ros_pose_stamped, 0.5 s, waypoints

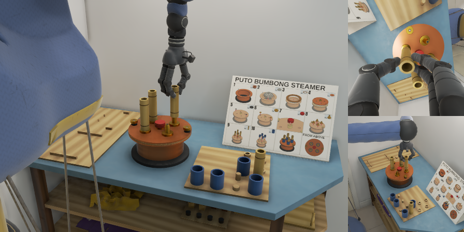R 731 -82 255, -1 3 -100, -94 34 2, 23, tips 0 -24 176, 15 22 177, -15 21 178. Base. Camera -397 -613 696, 83 39 -40, 43 -90 0
pose: {position: {x: 0.7306, y: -0.0823, z: 0.2549}, orientation: {x: -0.576, y: 0.818, z: 0.014, w: 0.003}}
gripper: {position: 0.0230}
thumb: {thumb_x: 0.0000, thumb_y: -0.0241, thumb_z: 0.1762}
index: {index_x: 0.0152, index_y: 0.0217, index_z: 0.1774}
middle: {middle_x: -0.0152, middle_y: 0.0212, middle_z: 0.1783}
base: {forward: 0.0000, left: 0.0000, turn_left: 0.000}

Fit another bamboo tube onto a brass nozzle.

pose: {position: {x: 0.7302, y: -0.0818, z: 0.2292}, orientation: {x: -0.576, y: 0.818, z: 0.014, w: 0.003}}
gripper: {position: 0.0086}
thumb: {thumb_x: 0.0000, thumb_y: -0.0109, thumb_z: 0.1714}
index: {index_x: 0.0152, index_y: 0.0119, index_z: 0.1738}
middle: {middle_x: -0.0152, middle_y: 0.0098, middle_z: 0.1744}
